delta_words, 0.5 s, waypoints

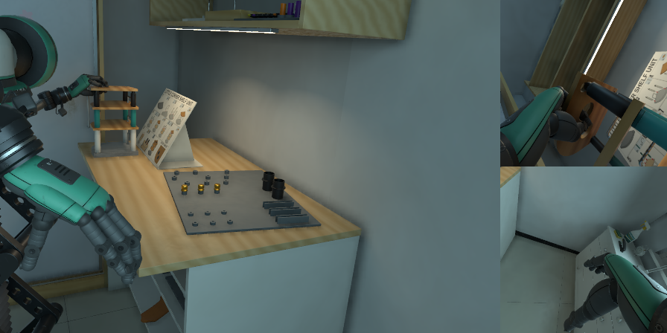R -181 268 438, 0 100 0, 100 0 9, 96, tips 15 -12 123, 21 106 124, 4 106 125, -13 107 122, -28 104 102. L -582 236 1719, 71 21 67, -42 89 17, 0, tips 10 -43 123, 19 -43 121, 1 -60 127, -14 -52 122, -27 -52 108. Base. Camera 1303, 2 29 96, 100 -8 0

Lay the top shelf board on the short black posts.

R right 0 L right 4 down 2 tipaway 0t505473487i500506497m504521489r502505498l501500500 B500500500
